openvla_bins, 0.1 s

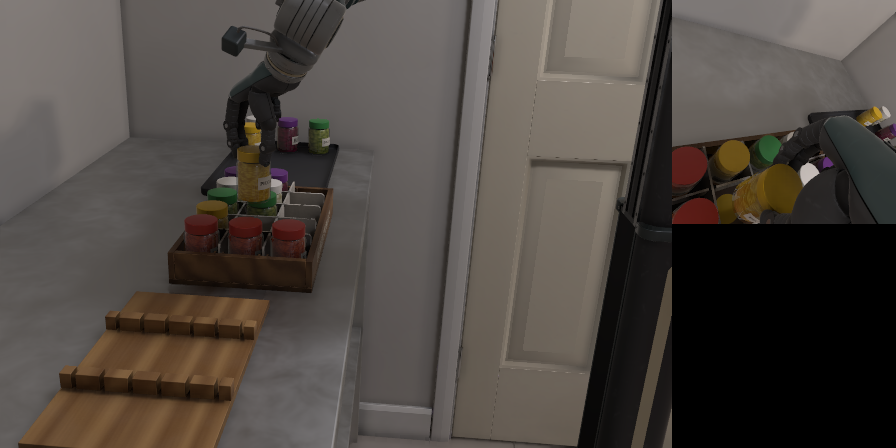R -120 -103 1035, -4 93 35, -65 -30 70, 40, tips 14 19 124, 24 73 125, 6 74 125, -11 43 56, -22 42 51. Base. Camera 446, 3 -93 -36

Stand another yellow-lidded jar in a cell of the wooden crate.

128 135 131 128 128 128 66 128 128 128 128 128 128 128 128 128 128 128 128 128 128 128 128 128 128
